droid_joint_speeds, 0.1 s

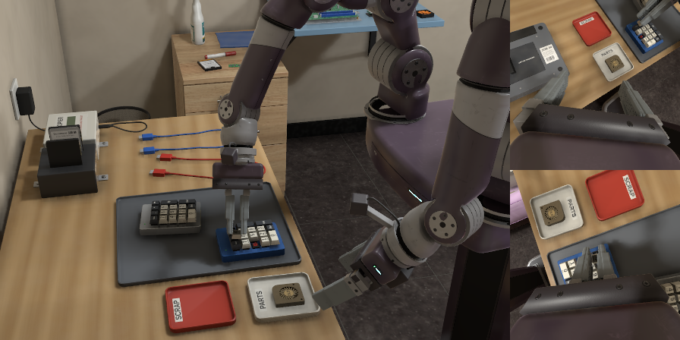R joints -4 16 50 88 71 32 46, 452 -51 70, 18 51 -84, 96 -28 3, 15. L joints 35 9 31 129 90 42 14, 367 219 138, 49 -47 -73, -72 -70 -3, 94. Torso joints 660. Base. Camera 716 924 791, -25 -82 -51, -95 30 0

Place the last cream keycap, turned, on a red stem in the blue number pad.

[-0.01, -0.07, 0.11, 0.07, -0.08, 0.16, -0.34, 0.88, 0.00, 0.00, 0.00, 0.00, 0.00, 0.00, 0.00, 0.00, 0.000, 0.000, 0.000, 0.00]
